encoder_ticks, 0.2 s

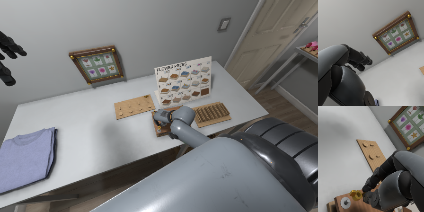R joints -28 31 -24 133 12 -53 2, 384 -183 138, 9 0 -100, 88 47 8, 0, tips 16 40 123, 24 53 125, 6 45 63, -14 43 56. L joints 68 74 -29 132 78 -101 67, 497 162 578, 0 0 -100, -100 0 0, 96, tips 17 13 122, 29 -106 123, 6 -107 125, -18 -107 121. Torso joints 813. Base. Head -28 55. Camera 114 -34 757, 50 -27 -82, -47 -88 0
1729,2397,1777,3564,2179,1447,2067,0,16,40,123,24,53,125,6,45,63,-14,43,56,2816,2885,1718,3547,2940,900,2816,96,17,13,122,29,-106,123,6,-107,125,-18,-107,121,813,0,0,2048,1729,2675

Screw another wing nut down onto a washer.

1698,2313,1765,3552,2052,1444,2135,0,21,53,119,23,40,120,6,45,63,-13,43,56,2816,2885,1718,3547,2940,900,2816,96,17,13,122,29,-106,123,6,-107,125,-18,-107,121,813,0,0,2048,1727,2674
